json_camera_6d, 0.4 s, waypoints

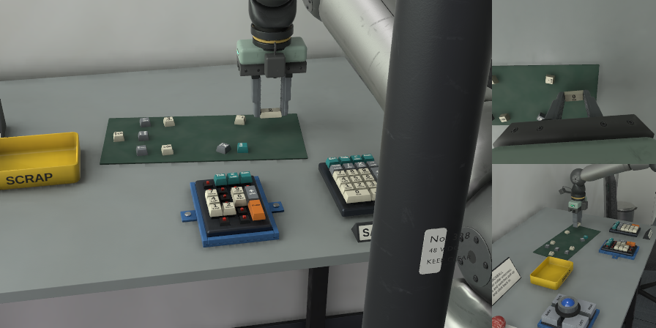R 42 -97 1338, 0 86 52, 99 -7 11, 37. Camera 647, 0 -86 -51
{"arm": {"position": [0.042, -0.097, 1.338], "rotation": [-0.131, -0.512, 0.849, 0.991, -0.066, 0.114], "gripper": 0.037}}

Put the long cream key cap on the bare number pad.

{"arm": {"position": [0.006, -0.034, 1.195], "rotation": [-0.155, -0.515, 0.843, 0.988, -0.084, 0.130], "gripper": 0.033}}
